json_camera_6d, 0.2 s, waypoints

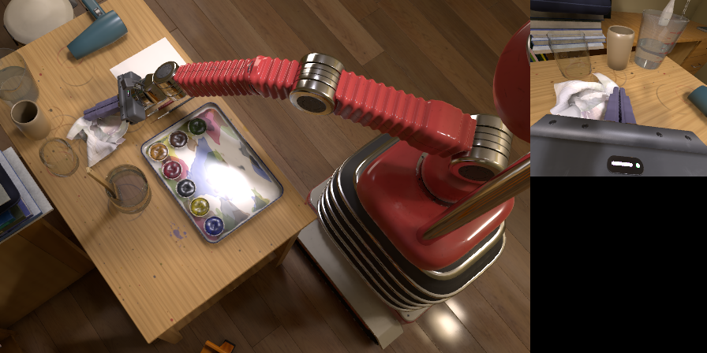R -478 -168 1487, -89 27 36, -16 -94 31, 2. Camera 2126, 7 -32 -94
{"arm": {"position": [-0.478, -0.168, 1.487], "rotation": [-0.425, -0.222, -0.877, -0.159, -0.936, 0.314], "gripper": 0.002}}

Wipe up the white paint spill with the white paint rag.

{"arm": {"position": [-0.481, -0.174, 1.488], "rotation": [-0.410, -0.241, -0.879, -0.125, -0.940, 0.316], "gripper": 0.000}}
